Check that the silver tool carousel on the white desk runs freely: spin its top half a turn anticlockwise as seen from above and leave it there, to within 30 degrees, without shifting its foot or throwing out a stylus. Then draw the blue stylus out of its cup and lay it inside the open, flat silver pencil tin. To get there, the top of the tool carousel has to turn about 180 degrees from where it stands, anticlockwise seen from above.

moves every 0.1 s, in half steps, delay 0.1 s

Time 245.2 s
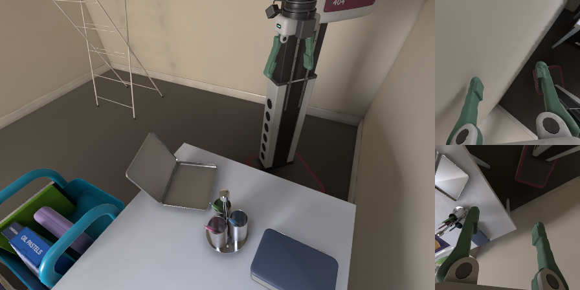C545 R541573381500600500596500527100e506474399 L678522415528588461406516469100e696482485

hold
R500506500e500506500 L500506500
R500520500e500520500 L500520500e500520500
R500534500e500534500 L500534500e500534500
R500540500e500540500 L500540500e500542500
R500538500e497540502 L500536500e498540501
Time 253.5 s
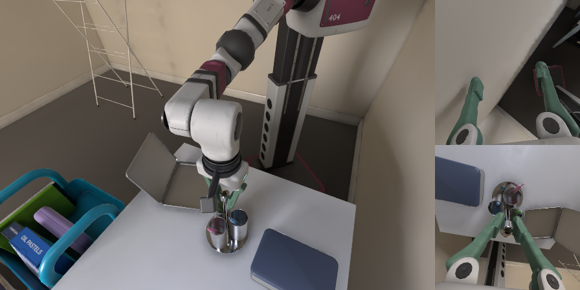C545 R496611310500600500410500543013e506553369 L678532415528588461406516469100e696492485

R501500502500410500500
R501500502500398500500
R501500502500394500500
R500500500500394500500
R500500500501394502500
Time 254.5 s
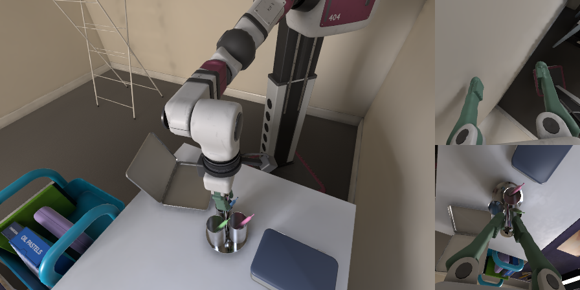C545 R496612310500600500493500400013e506553369 L678532415528588461406516469100e696492485

R500500500500396500500
R500500500500400500500
R500500500500414500500
R500500500500432500521
R500500500500462500500
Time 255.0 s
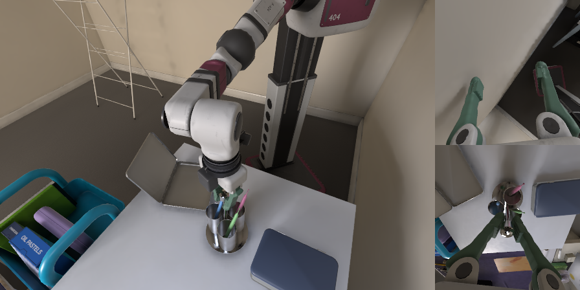C545 R496612310500600500574500433013e506553369 L678532415528588461406516469100e696492485

R500500500500488500500
hold
hold
hold
hold
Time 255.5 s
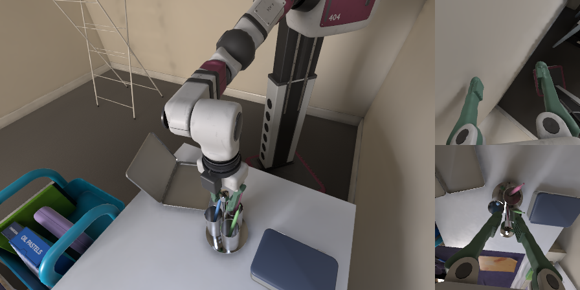C545 R496612310500600500581500441031e506553369 L678532415528588461406516469100e696492485

hold
hold
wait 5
R500486500500504500500
R500470500498510501500
R500452500496518501500
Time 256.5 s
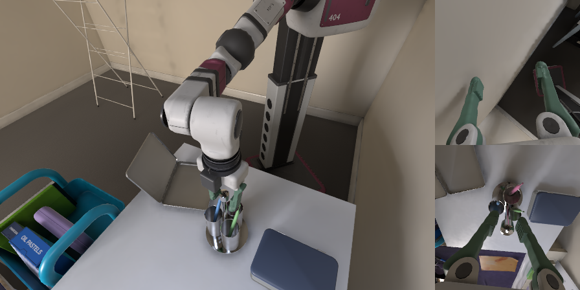C545 R496607310500600499578500437034e505553370 L678532415528588461406516469100e696492485

R501446504494526499488
R501462509494532499500
R501482512494536499500
R501496512494536499500
R501502512494536499500
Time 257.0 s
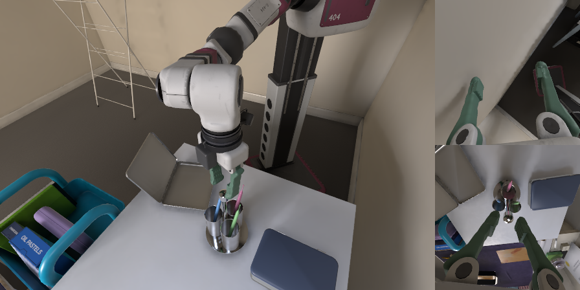C545 R496600312499600494557495418024e499554375 L678532415528588461406516469100e696492485

R502504513493536497500
R503504515493536497500
R503504515494538499500
R502504513493538500500
R502502513493536500500
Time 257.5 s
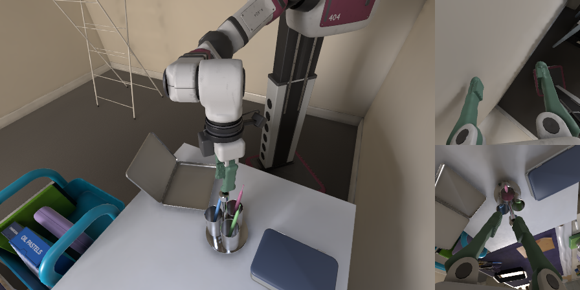C545 R497601316496599488524489404022e494557381 L678532415528588461406516469100e696492485

R500502514494536499500
R500504514493538497500
R502504513493538497500
R502502513493536500500
R502502513493536500500
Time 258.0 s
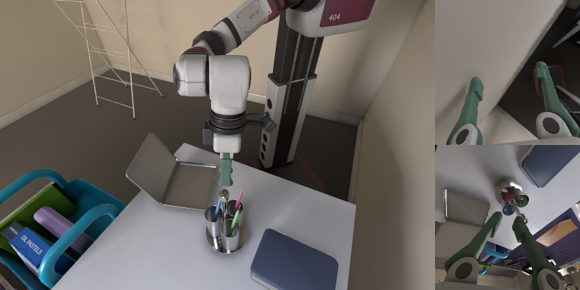C545 R497602320492598483489482402022e490558387 L678532415528588461406516469100e696492485

R503504515494536499500
R502504513493536497500
R501504512493538497500
R499504510494538499500
R499506503493536500500
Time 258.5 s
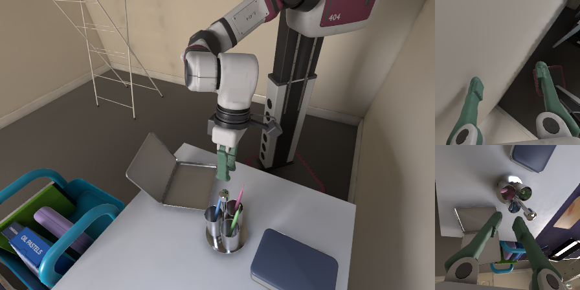C545 R497603323486597481456476414022e487559390 L678532415528588461406516469100e696492485

R498510497493536500500
R498512494494536499500
R499512491494536499500
R499512491493536500500
R498512494493536500500
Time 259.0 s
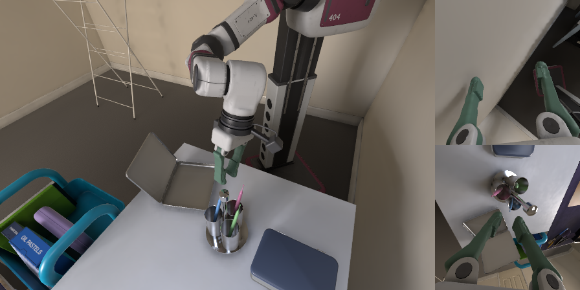C545 R497606322480596480429472436022e490562389 L678532415528588461406516469100e696492485

R498512494493538500500
R497512492493536500500
R497510492493536500500
R500510493493534500500
R499508496494526499500
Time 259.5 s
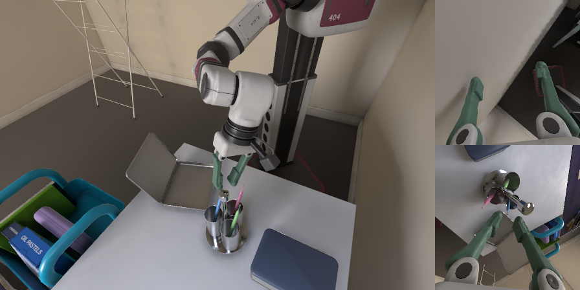C545 R497609320473595482411469466022e493565386 L678532415528588461406516469100e696492485

R498506497497516499500
hold
R500500500500502500500
hold
hold
